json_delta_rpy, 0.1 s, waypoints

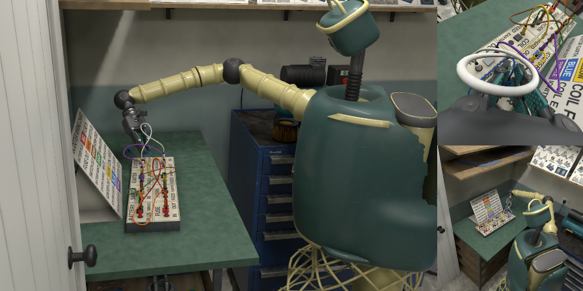R 793 -199 99, -53 47 -71, 66 75 0, 11. Base. Camera 211 1372 813, 16 -91 -38, -98 -19 4

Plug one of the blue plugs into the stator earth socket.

{"arm": {"position": {"x": 0.1, "y": 0.1, "z": 0.0}, "grip": 0.07}}
